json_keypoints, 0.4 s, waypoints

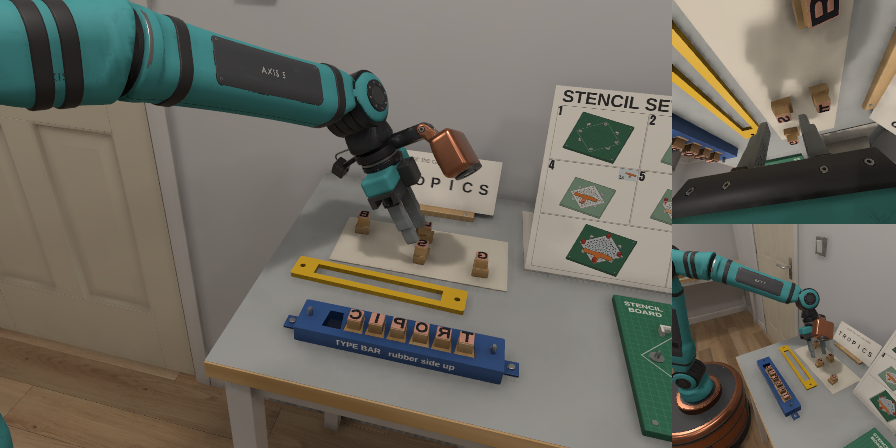R 713 238 62, 39 -30 -87, 61 79 0, 41. Camera 369 -419 542, 26 80 -54, 96 -29 2
{"arm": {"points": [665.5, 274.8, 166.3, 694.2, 214.2, 62.3, 731.3, 262.2, 62.2]}}

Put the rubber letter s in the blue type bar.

{"arm": {"points": [675.2, 266.8, 142.0, 704.9, 206.7, 37.9, 741.1, 255.4, 37.9]}}
